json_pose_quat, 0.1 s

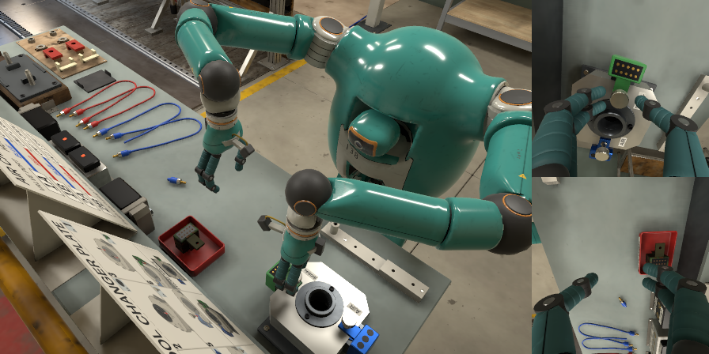R 463 -190 183, -1 1 -100, 100 -5 -1, 62, tips 0 -40 145, 12 39 146, -12 39 146. L 523 54 118, 0 1 -100, -99 -17 0, 40, tips 0 29 145, 12 -28 147, -12 -28 147. Base. Camera 890 249 803, -55 -43 -72, -64 77 4
{"right": {"position": [0.463, -0.190, 0.183], "rotation": [0.005, -0.726, -0.688, 0.000], "gripper": 0.062, "thumb": [0.000, -0.040, 0.145], "index": [0.012, 0.039, 0.146], "middle": [-0.012, 0.039, 0.146]}, "left": {"position": [0.523, 0.054, 0.118], "rotation": [0.005, -0.764, 0.645, 0.004], "gripper": 0.040, "thumb": [0.000, 0.029, 0.145], "index": [0.012, -0.028, 0.147], "middle": [-0.012, -0.028, 0.147]}, "base": [0.000, 0.000, 0.000]}

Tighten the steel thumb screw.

{"right": {"gripper": 0.063, "thumb": [0.000, -0.041, 0.145]}, "left": {"position": [0.522, 0.055, 0.147], "thumb": [0.000, 0.030, 0.145], "middle": [-0.012, -0.028, 0.146]}}
